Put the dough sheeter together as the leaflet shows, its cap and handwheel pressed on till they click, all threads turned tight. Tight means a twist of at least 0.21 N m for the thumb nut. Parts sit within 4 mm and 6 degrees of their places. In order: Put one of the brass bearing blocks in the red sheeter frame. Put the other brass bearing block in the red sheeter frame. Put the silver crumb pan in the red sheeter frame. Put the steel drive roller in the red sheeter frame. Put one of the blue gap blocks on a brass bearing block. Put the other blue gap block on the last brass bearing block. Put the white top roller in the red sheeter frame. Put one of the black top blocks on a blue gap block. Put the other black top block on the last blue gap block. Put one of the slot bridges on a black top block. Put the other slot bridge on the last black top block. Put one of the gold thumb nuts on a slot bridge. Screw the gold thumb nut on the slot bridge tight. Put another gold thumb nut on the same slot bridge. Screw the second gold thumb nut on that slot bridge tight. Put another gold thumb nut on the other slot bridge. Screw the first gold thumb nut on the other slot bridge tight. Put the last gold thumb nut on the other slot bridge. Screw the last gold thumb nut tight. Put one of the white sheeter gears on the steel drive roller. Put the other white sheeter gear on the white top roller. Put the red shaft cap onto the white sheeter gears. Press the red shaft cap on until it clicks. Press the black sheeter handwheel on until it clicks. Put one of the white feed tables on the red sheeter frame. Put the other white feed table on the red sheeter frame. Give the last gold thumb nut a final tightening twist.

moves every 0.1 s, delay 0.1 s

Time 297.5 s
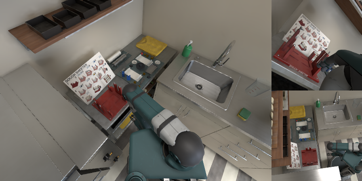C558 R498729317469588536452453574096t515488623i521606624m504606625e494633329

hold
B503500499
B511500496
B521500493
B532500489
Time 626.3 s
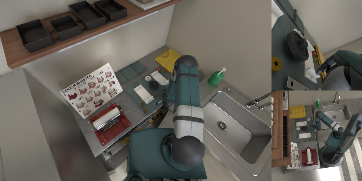C558 R564727388528589536488466593042t515508624i515586625m506544574e557601345

R506498501502517524500t500493500i500506500
R507499500503518524500
R507499500503518524500t500494500i500505500
R506499500503518524500
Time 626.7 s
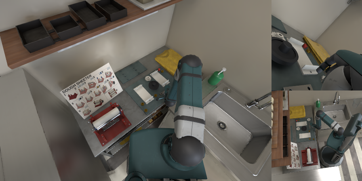C558 R566727388503593535525465590053t515500624i515593626m506544574e561599344

R506499499504518524500t500495500i500505500
R506500499504518523500
R506500499504518523500t500496500i500504500
R506500499504518523500
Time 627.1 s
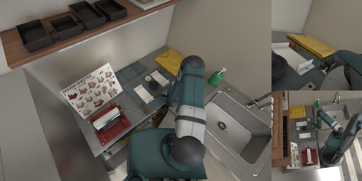C558 R567726389481588543559476577062t515494624i515599625m506544574e563600344

R506500498504518523500t501496499i501504499
R506500498504519524500
R504500498503514518500
R502500499501507508500
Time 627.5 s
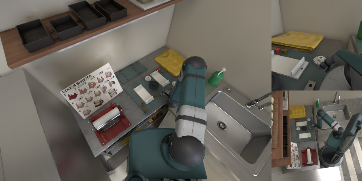C558 R569726389465576555582497557069t515490624i516604624m506544574e566601343

R501500500500502502500
hold
hold
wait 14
R498511503500499500500
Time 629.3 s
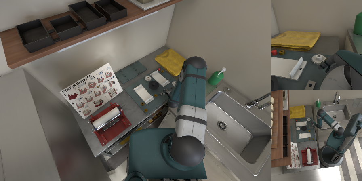C558 R569726389464574557584500554069t515490623i516604624m506544574e566601343

R495522506
R495524507500498500500
R496521507
R497515504500499500500
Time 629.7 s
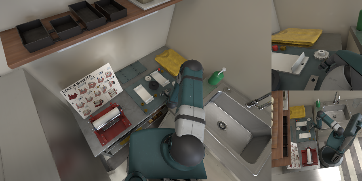C558 R568733391463574556583500555069t515490623i516604624m506544574e565608344

R498510502
R499505501
hold
hold
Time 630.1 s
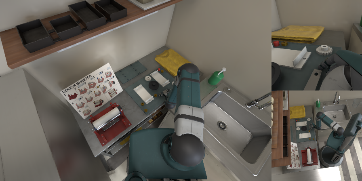C558 R567738392462574556583500556069t515490623i516604624m506544574e564613345

Rt500508501i500492501
hold
Rt499507500i499493500
Rt499501500i499498500
Rt500505501i500494501m500500499
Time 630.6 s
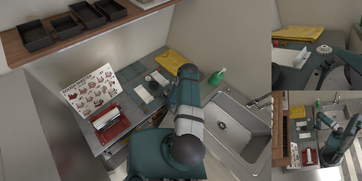C558 R567738392462574556583500556060t515496624i515597625m506544574e564613345

Rt501509502i501491502m500500497
hold
Rt500510501i500490501m500500497
Rm500500497
Rm500500497
Rm500500497
R500499501496497497500
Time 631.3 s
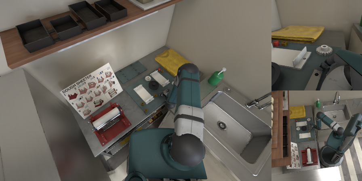C558 R567738392462574556583500556059t515496624i515596625m506544568e564613345

R500498502489491491500m500500497
R499498503485486488500
R499498504485484487500m500500497
R499498504486482486500
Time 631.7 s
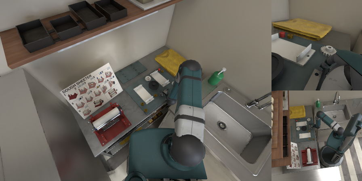C558 R567738392466587537574500568059t516496624i515596625m506544565e564607345

R498499503488481486500
R498499503489480486500t499510501m500501499
R498499503490480486500
R497500502492479486500
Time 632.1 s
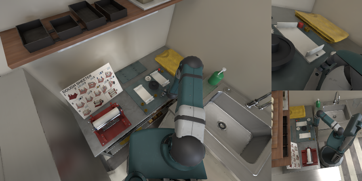C558 R567737393479597513551500586060t516496624i515596625m506544563e562601344

R497500501494478485500
R498500501496483488500
R499500501498492495500
hold
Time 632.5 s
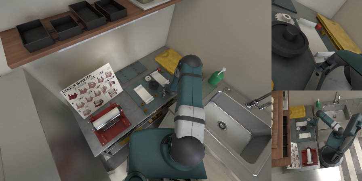C558 R566738393496600501526500596060t515496624i515596625m506545563e561599344

hold
R500493500500500500500
R499483500
R491472498500498500500
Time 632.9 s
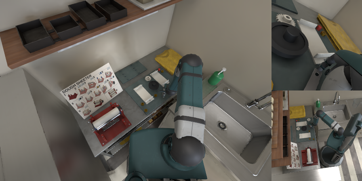C558 R566735393496600501526500597060t515496624i515596625m506545563e561598344

R481465496500496500500
R466470494500493500500
R454480491500490500500
R448487490500489500500
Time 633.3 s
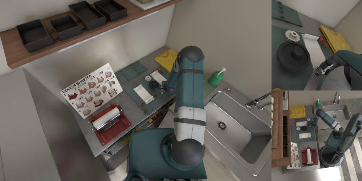C558 R555723391496600501518500598060t515496624i515596625m506545563e555586342

R447488490500489500500t499510501i501491501
R447488488499488500500
R447487486499488500500
R448486483500488501500
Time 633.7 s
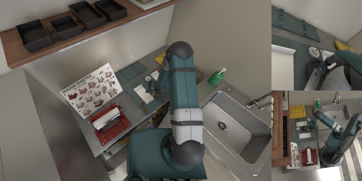C558 R534718386497600500500500600059t514496624i516596625m506545563e542579340

R449485481500488501500
R451483479500488501500
R452483476500488501500
R453483474499488500500
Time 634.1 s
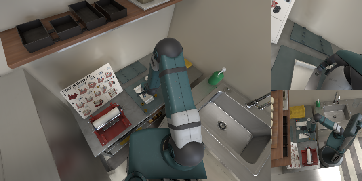C558 R513711377496600500482500598059t514496624i516596625m506545563e528573335

R454482472499488500500
R456481470500488501500t501510502
R458481468500488501500
R460481466500488500500
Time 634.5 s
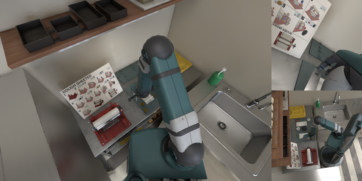C558 R494703365497600499465500594060t514496624i516596625m506545563e517565327

R461481464499487500500
R462481462499487500500
R464483462500488501500
R468490465500489501500
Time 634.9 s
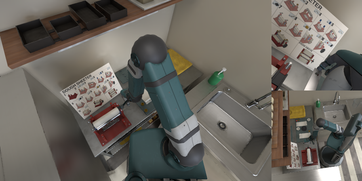C558 R478695350497600498447500585060t514496624i516596625m506545563e509557315

R473497471499490500500
R483500483499494500500
Rt502510501
R498500498
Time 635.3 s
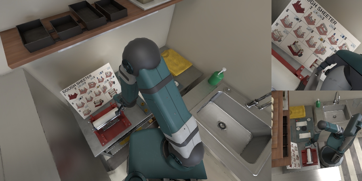C558 R469694340497600497438500578060t514496624i516596625m506545563e504555308

hold
hold
hold
R500504500500500501500
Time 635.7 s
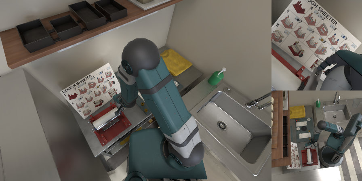C558 R469694340497600497438500578059t516496624i516596625m506545563e503555308

R500508500500501501500
R500508500
R500506500
hold
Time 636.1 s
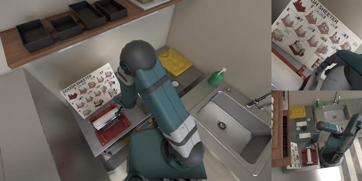C558 R469697339496600497439500579059t516496624i516596625m506545563e501557309

hold
hold
R500504500
R501509500
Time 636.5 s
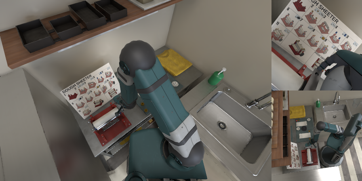C558 R469697340496600497439500579059t516496624i516596625m506545563e501558310

R501511500
R501511501
R501506500
hold
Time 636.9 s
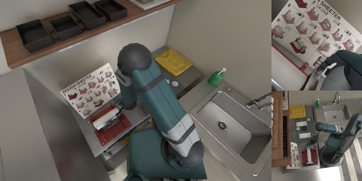C558 R469702340496600497439500579059t516496624i516596625m506545563e499562312

Rt499509501i500490502
R500501500
Rt499507501i500492501
Rt500502500i500498500
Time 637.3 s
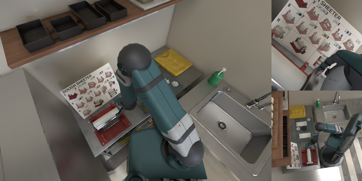C558 R469702340496600497439500579060t515496624i515596625m506545563e499562313

Rt501499500i500501499
Rt501497500i500503500
Rt501495500i500505500
Rt500494499i500507499m500499505
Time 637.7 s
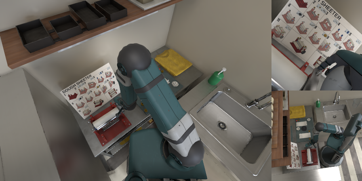C558 R469702340496600497439500579064t515493624i515600625m506545563e499562313

Rt500498500i500504500m500498507
Ri500501500m500499507
Rm500500506
hold
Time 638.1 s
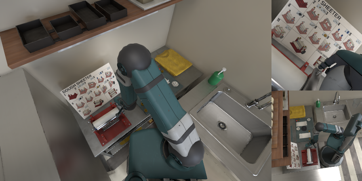C558 R469702340496600497439500579069t515490624i515604624m506543570e499562313

R501499500i500499500
R501492500m500500501
R501484500m500500501
R501473500
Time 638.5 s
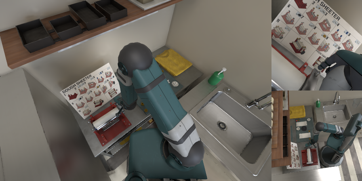C558 R469700340496600497439500579068t516490624i515603624m506543574e500561312

R501467500
R500477500
R500492500
hold
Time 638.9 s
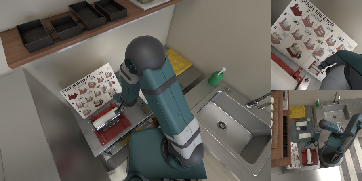C558 R469689340496600497439500579068t516490624i515603624m506543574e505551306

hold
hold
hold
hold
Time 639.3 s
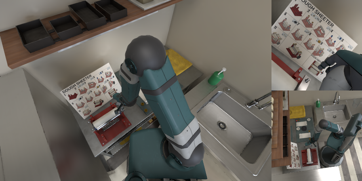C558 R469689340496600497439500579068t516490624i515603624m506543574e505551305

hold
hold
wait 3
Ri501501500m500500502
Rt500499500i503501500m499502516
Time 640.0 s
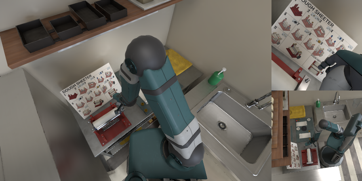C558 R469689340496600497439500579068t516490624i515603624m506543574e506551305

Rt500498499i506502500m499514536
Ri507502500m500545545
Rm501558532
Rm501540514
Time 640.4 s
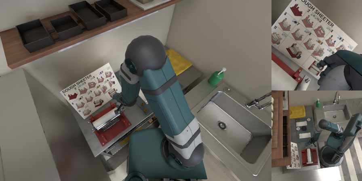C558 R469689340496600497439500579086t516488623i522606624m505572620e506551305

Rm501523501
hold
R501500500t499504501i500498501m500500499
R509506503500502500500i500495501
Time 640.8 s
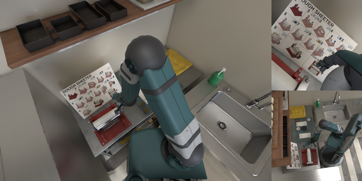C558 R469689340496600497439500579096t516489623i523606624m506605626e506551305

R522514507500505500500t500505501i500493501m500496500
R529519510500507500500t500507501i500494501m500495500
R531520510500507499500i500493500m500493500
R532519509501507499500t500505500i500496500m500495500
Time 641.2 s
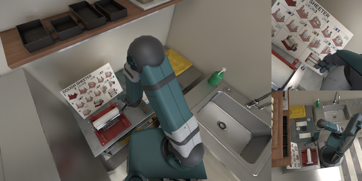C558 R478695343496600498445500584087t515496625i523598626m506598625e506555311

R532519508501507499500t500506500i501495500m500493500
R532519508501508499500t500510500i501490500m500490500
R532519507500508499500t500502500i500498500m500498500
R533520505500508499500i500501500m500499500
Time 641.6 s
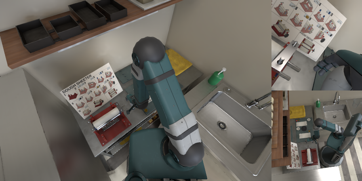C558 R492704346497600499455500589068t515505625i524588626m506588625e510562321

R534522504501508499500t500509500i500494500m500492500
R538524503501509499500i500490500m500488500
R542526502501510499500i500490500m500488500
R543528500500511499500t500509500i500489500m500495500
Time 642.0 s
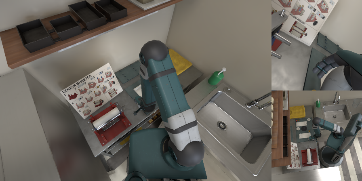C558 R507714347498600500467500594054t515512625i524582626m506580626e516572331

R543528498500511499500t500508500i500495500m500495500
R532520497500508499500t500502500i500495500m500496500
R514508499m500499499
Rt500504499i500496499m500498499
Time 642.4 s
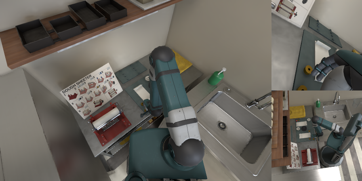C558 R521724346499600500480500598041t515518625i524574626m506574626e526585340

Rt500502499i500499499m500499500
R501500500t500505499i500498499m500497500
R502509501t500500501i500501500m500500501
R501520501t500499500m500501500
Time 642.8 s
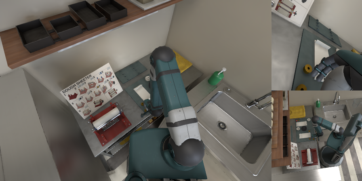C558 R522724347500600500480500598035t515522624i524571625m506572625e527586341

R500525501t500499500
R501523501
R501518500501500500500
R501512500
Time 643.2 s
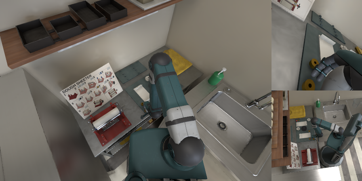C558 R522734347500600500480500598037t515521624i524572625m506573625e527596344

R500507500
hold
hold
Rt500502500i500499500m500498500
Rt500505500i500496500m500496500
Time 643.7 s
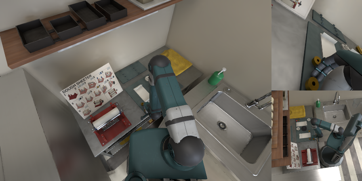C558 R522737347500600500480500598037t515521624i524572625m506573625e526600345

Rm500496500
Rt500504500i500496500m500496500
Rt500504500i500496500m500496500
Ri500496500m500496500
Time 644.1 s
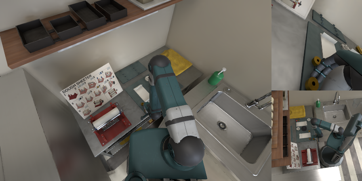C558 R522737347500600500480500598027t515526624i524568625m506568625e526600345

Rt500504500i500496500m500496500
Rt500499500i500501500m500496500
Rm500496500
Rm500495500
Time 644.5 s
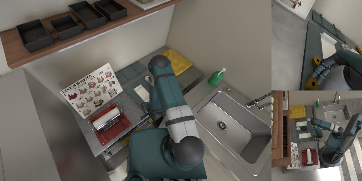C558 R522737347500600500480500598023t515527624i524566625m506563625e526600345

Rt500504500i500498500m500500499
Rt500507499i499497500m500500499
hold
Ri500497499m500497499
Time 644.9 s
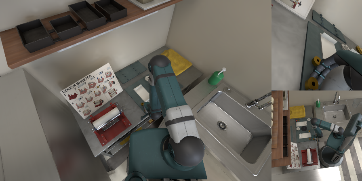C558 R522737347500600500480500598021t515529624i524566625m506563625e526600345

Rt501506499i500496499m500496499
hold
Rt501507498
Ri499496499
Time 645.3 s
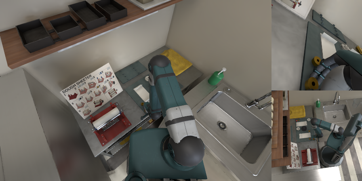C558 R522737347500600500480500598020t515529625i524565625m506562625e526600345

hold
hold
hold
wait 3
R501492500
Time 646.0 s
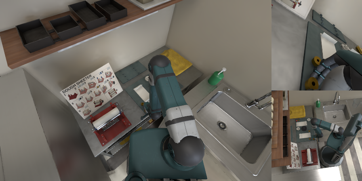C558 R522737347500600500480500598020t515529624i524565625m506562625e526600345

R501482500
R501467500
R500453500
R500446500t500508498i500495499m500496498
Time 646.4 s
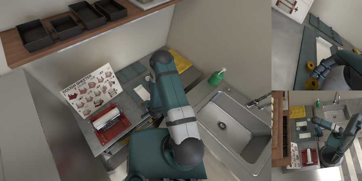C558 R522726347500600501480499598020t515529624i524565625m506562625e527591343

R499446500499500500500t500509498m500495498
R497447501495499499500t501510498
R492448501491497498500i499495499
R481454500492494498500
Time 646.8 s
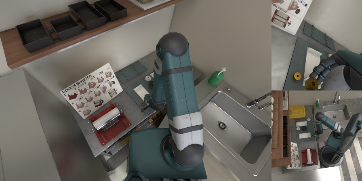C558 R521703347501600496479504598019t515529624i524565625m506562625e529564330

R471463499496491499500
R461478499501488500500
R453492497504486502500
R449499494506486503500
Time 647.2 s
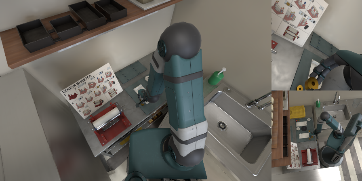C558 R508689347503600493464507593019t515529624i524565626m506562625e526548313

R447500490506485504500
R446500486504485503500
R446501483501485502500
R446501480500485501500
